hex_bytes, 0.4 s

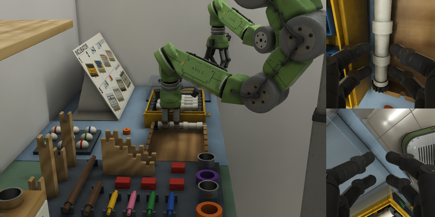R 227 400 1585, 0 100 0, 75 0 -66, 14, tips 18 -15 147, 18 15 147, -18 15 146, -18 -15 146. L 23 479 1175, 3 94 34, -8 34 -94, 24, tips 19 20 146, 18 -20 147, -18 -20 147, -18 20 147. Base. Camera 1363, -1 34 94, 100 2 0

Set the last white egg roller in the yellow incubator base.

800800800800800800E2F8008008008008008008008008008008008008078168408177FF803D02800800800800800800800800800800800800800800800
